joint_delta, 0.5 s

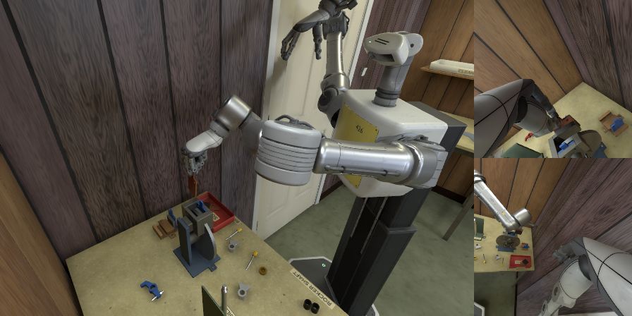R joints 29 131 36 117 -47 91 -129, 256 -220 653, 0 0 -100, 100 0 0, 104, tips 9 -10 133, 25 112 135, 7 113 135, -11 113 131. L joints 100 40 -89 116 62 -97 127, 645 33 347, 13 2 -99, -87 -48 -12, 0, tips 17 -44 134, 19 -58 135, 7 -49 68, -11 -47 60. Torso joints 781. Base. Camera 589 696 817, -10 -84 -53, -99 10 3

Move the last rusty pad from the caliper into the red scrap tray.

R500501500498501500499500 L442356296550113464627500t504472487i504525487m500500500r500500500 B500500500
